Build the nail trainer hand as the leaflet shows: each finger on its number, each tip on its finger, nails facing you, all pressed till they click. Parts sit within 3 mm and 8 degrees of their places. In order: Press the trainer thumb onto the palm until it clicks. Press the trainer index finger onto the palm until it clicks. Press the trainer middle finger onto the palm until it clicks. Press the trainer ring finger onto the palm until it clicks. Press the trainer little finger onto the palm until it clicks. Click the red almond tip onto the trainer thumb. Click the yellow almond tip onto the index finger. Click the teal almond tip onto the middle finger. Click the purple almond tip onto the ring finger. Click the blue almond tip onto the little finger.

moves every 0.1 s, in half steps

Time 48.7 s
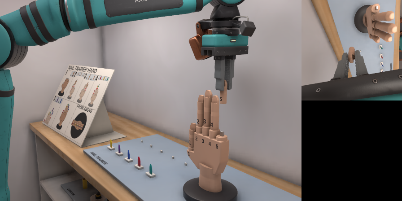C511 R544527429500600501415500447016

R530468376
R503486385
R480506402
R452526428
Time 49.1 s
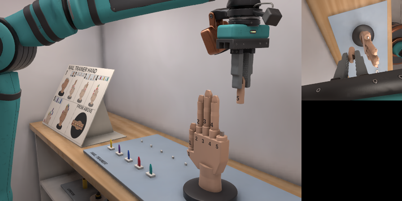C511 R547524409500600501415500447016

R438538451
R440538471
R454528482
R474514493
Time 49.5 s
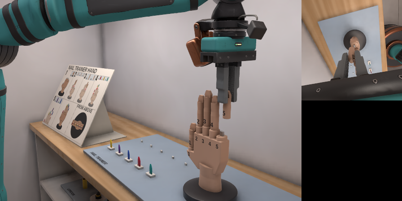C511 R537530402500600501415500447016

R487506498
hold
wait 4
R498496502
hold
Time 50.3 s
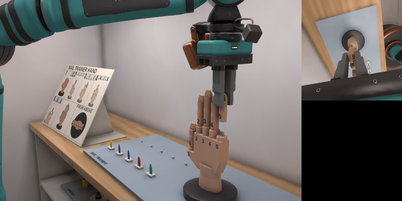C511 R536531401500600500415500447016

hold
hold
R496510503
R496520503
R496526503
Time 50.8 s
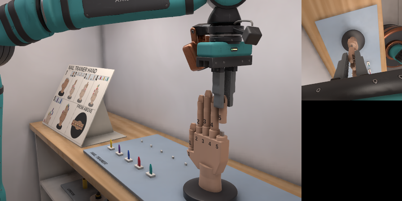C511 R536532402500600500415500447016

R496524503
R498520502
R498516502
R498516500
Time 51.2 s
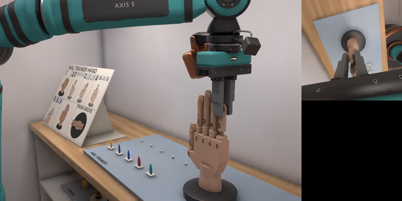C511 R536537402500600500415500447016

R498514500
R498514500
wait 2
R498516500
R500516500
hold
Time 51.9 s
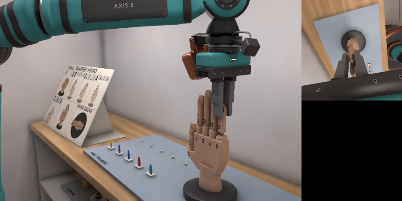C511 R536537402500600500415500447016

hold
R500518498
R500520498
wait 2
R500504500
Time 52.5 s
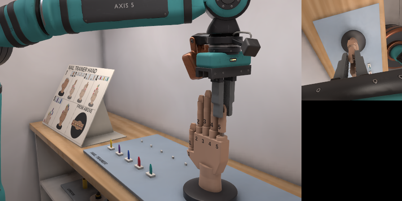C511 R536537402500600501415500447016

R498488500
R498472500
R496458501
R494464501
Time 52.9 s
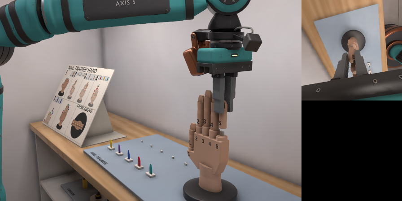C511 R536534402500600500415500447016

R496480501
hold
hold
R498506500
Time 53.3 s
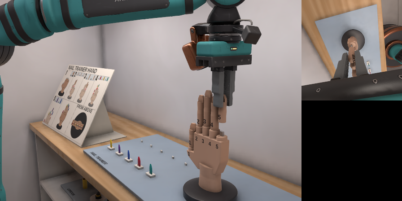C511 R536532402500600500415500447016

R498516500
R498522500
R498522500
R498518500
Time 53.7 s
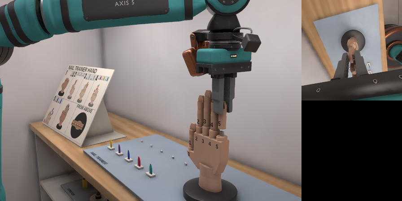C511 R536536402500600500415500447016

R498516500
R498516500
R498514502
hold
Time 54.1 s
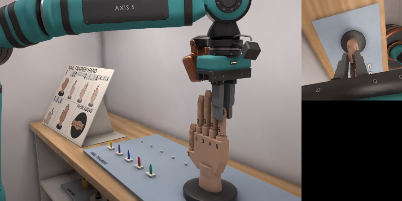C511 R536539402500600500415500447016

R498502500
hold
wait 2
R498508500
R498516500
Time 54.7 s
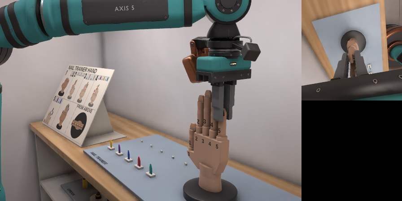C511 R536539402500600500415500447016

R498518500
hold
R498510500
R498504500
R496498501
R496496501
R496494501
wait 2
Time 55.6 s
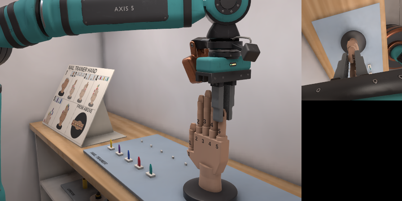C511 R536540402500600500415500447016

R496494501500498500520
hold
hold
hold
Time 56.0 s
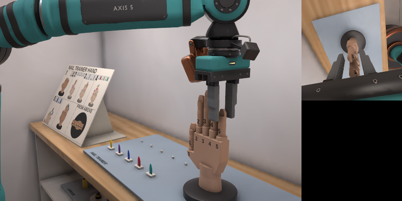C511 R536539402500600500416500446036

hold
hold
R498474500
R498448500
R498414500
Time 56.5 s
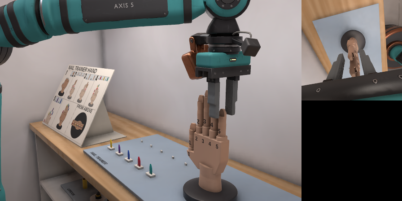C511 R536536402500600500416500446036

R496396503
R491396508
R483414515
R465448533
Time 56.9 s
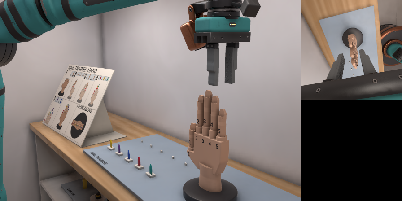C511 R535519403500600501416500446036

R448482550
R431518566
R422544574
R419566578
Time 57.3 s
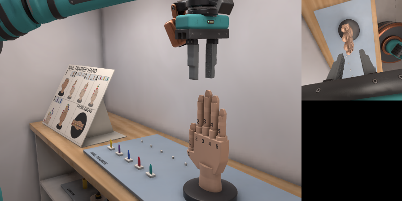C511 R525520413500600500416500446036

R421576576500500500484
R422582574
R426586571
R427590569
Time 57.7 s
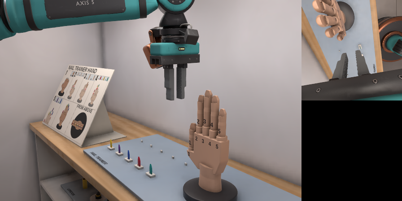C511 R511534426500600499416500446020

R429592568
R431592566
R433596564
R434598561
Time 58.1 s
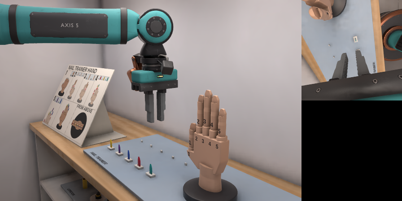C511 R501549436500600499416500446020

R437600557
R448594548
R458584538
R474566525
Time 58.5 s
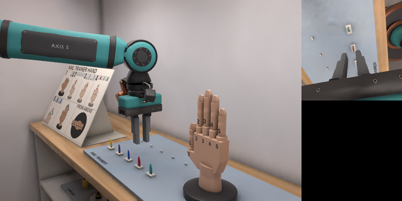C511 R491566446500600499416500446020

R484546513
R493526503
R496510501
hold
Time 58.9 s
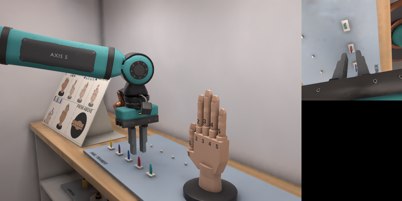C511 R489575448500600500416500446020

hold
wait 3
R500498498
hold
hold
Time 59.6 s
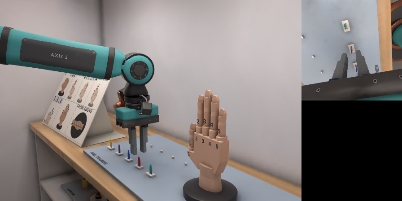C511 R489575448500600500416500446020

hold
R498512500
R498526500
R498532500
R498524498
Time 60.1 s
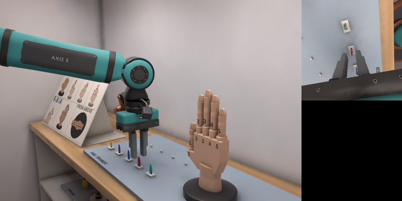C511 R489578448500600500416500446020

R498514498
hold
hold
R498498500500500500480
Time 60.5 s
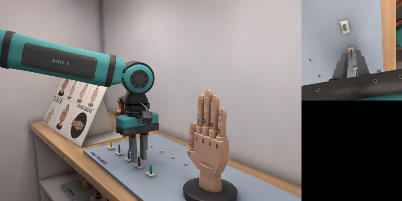C511 R489580448500600500416500446020

hold
hold
hold
hold
hold
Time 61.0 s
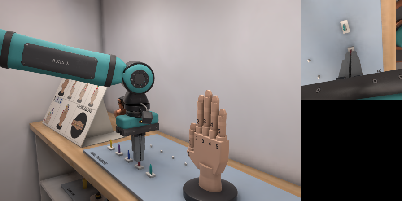C511 R489580448500600500416500446002

R498476500
R500454498
R510424488
R522406476
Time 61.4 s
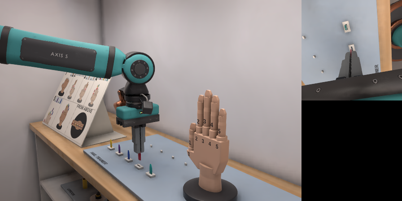C511 R490572447500600500416500446002

R540398462
R550400452
R558408442
R563414437
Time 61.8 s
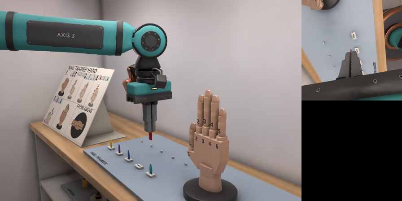C511 R497557440500600501416500446002

R569420432
R573424431
R573432431
R571438436
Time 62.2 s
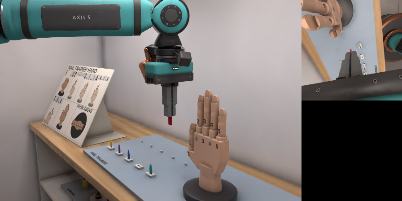C511 R511542427500600501416500446002

R565454445
R555470457
R540490474
R526504489
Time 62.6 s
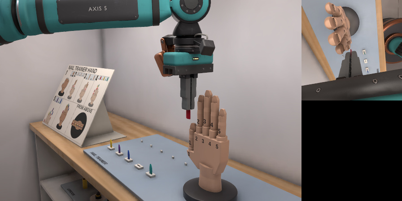C511 R521538420500600500416500446002

hold
R504504501
hold
hold
hold
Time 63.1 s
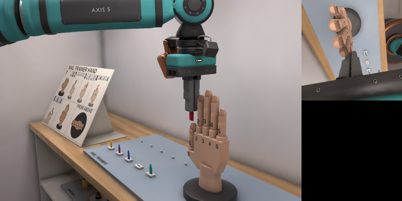C511 R522539420500600500416500446002

R500510502
R503520504
R503526504
R501522504
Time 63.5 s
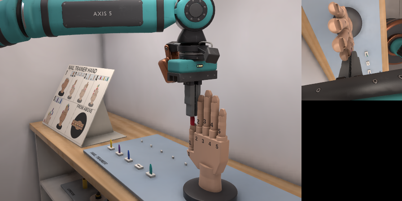C511 R523542421500600500416500446002

R500516502
R498512500
R498510500
R498510500
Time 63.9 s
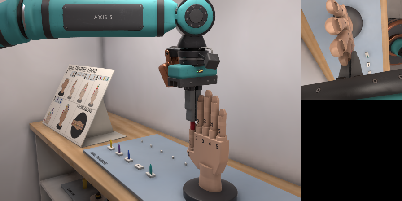C511 R523545421500600500416500446002

hold
hold
hold
R498508500
R498518500
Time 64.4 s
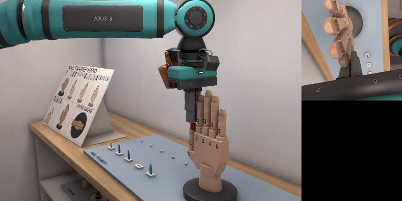C511 R523545421500600500416500446002

R498518500
hold
R500510500
R500504500
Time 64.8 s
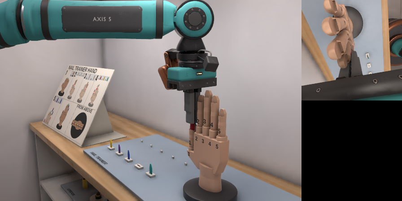C511 R523546421500600500416500446002

R498498500
R496496501
R496494501
hold
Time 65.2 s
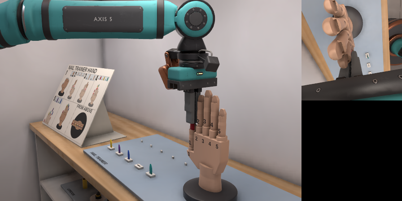C511 R523546421500600500416500446002

hold
R498494500500500500518
hold
hold
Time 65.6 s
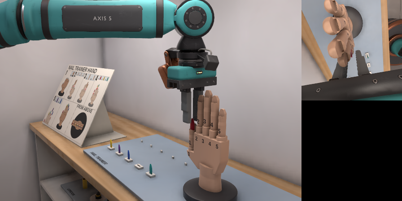C511 R523545421500600500416500446020

hold
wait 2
R494478503
R489458508
R476448525
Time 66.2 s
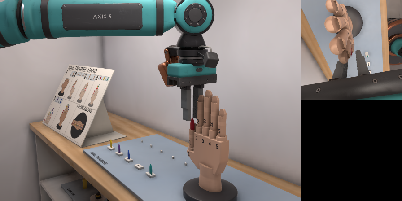C511 R522543421500600500416500446020

R459452542
R439472566
R424492581
R416514593
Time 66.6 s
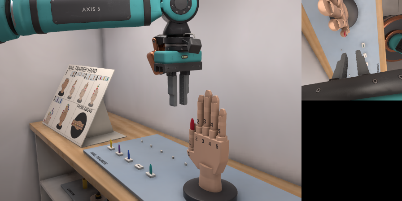C511 R513537431500600500416500446020

R414526595502500502500
R414538595504500501500
R416544593505500503500
R415548591507500503500
